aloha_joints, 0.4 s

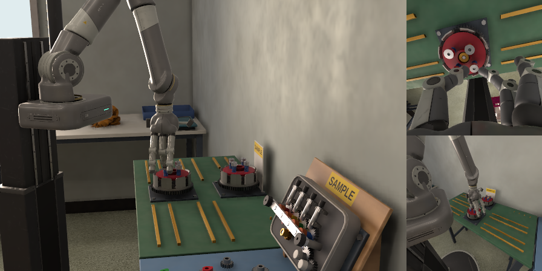R joints -59 33 -31 140 51 23 48, 356 164 133, 0 0 -100, 22 -98 0, 19, tips 0 -23 175, 30 95 176, 0 19 177, -30 95 176. Torso joints 930. Base. Camera 1012 -1365 594, -31 93 -22, 95 32 -1
[-1.029, 0.573, -0.549, 2.442, 0.894, 0.399, 0.835, 0.13, 0.000, -0.023, 0.175, 0.030, 0.095, 0.176, 0.000, 0.019, 0.177, -0.030, 0.095, 0.176, 0.930, 0.000, 0.000, 0.000]

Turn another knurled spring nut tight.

[-0.961, 0.531, -0.458, 2.420, 0.696, 0.375, 0.533, 0.17, 0.000, -0.026, 0.176, 0.030, 0.118, 0.163, 0.000, 0.023, 0.177, -0.030, 0.119, 0.161, 0.930, 0.000, 0.000, 0.000]
